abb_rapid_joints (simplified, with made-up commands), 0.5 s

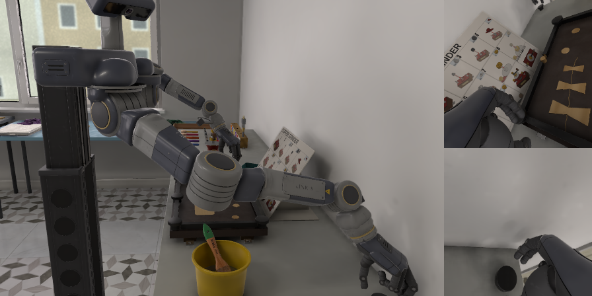R joints 38 71 -89 44 46 -51 55, 682 -392 54, 0 1 -100, 83 -56 -1, 60, tips 15 9 124, 23 84 125, 6 84 125, -10 40 66, -22 39 60. L joints 87 98 -117 103 123 -32 -48, 410 340 129, 0 0 -100, -76 64 0, 30, tips 15 -24 124, 24 -69 126, 6 -69 125, -10 -40 66, -22 -39 60. Torso joints 606. Base. Camera 244 -1005 555, 10 96 -26, 100 -10 2
T_ROB_R: MoveAbsJ [38.4,70.6,-89.4,44.4,45.7,-51.2,55.4], v10, fine, tool0;
T_ROB_R: g_MoveTo 60.3;
T_ROB_R: Set_thumb [14.5,9.0,124.3];
T_ROB_R: Set_index [23.3,84.4,125.1];
T_ROB_R: Set_middle [6.2,84.2,125.4];
T_ROB_R: Set_ring [-9.9,40.2,65.7];
T_ROB_R: Set_little [-21.5,38.9,59.6];
T_ROB_L: MoveAbsJ [87.0,98.1,-116.6,103.2,122.6,-31.9,-48.1], v10, fine, tool0;
T_ROB_L: g_MoveTo 30.2;
T_ROB_L: Set_thumb [15.2,-24.2,124.3];
T_ROB_L: Set_index [23.6,-69.4,125.6];
T_ROB_L: Set_middle [6.4,-69.5,125.3];
T_ROB_L: Set_ring [-10.0,-40.1,65.8];
T_ROB_L: Set_little [-21.5,-38.9,59.5];
Set_torso [606.2];
Set_base [0.0,0.0,0.0];

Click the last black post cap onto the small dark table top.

T_ROB_R: MoveAbsJ [36.4,68.0,-89.4,40.2,43.8,-47.9,56.2], v60, fine, tool0;
T_ROB_R: g_MoveTo 47.4;
T_ROB_R: Set_thumb [14.6,15.8,124.3];
T_ROB_R: Set_index [23.3,77.3,125.1];
T_ROB_R: Set_middle [6.2,77.2,125.5];
T_ROB_R: Set_ring [-9.9,40.3,65.5];
T_ROB_R: Set_little [-21.2,39.0,59.6];
T_ROB_L: g_MoveTo 30.5;
T_ROB_L: Set_thumb [15.1,-23.8,124.5];
T_ROB_L: Set_index [23.6,-69.3,125.6];
T_ROB_L: Set_middle [6.5,-70.1,125.6];
T_ROB_L: Set_ring [-10.0,-40.1,66.2];
T_ROB_L: Set_little [-21.2,-39.3,59.4];
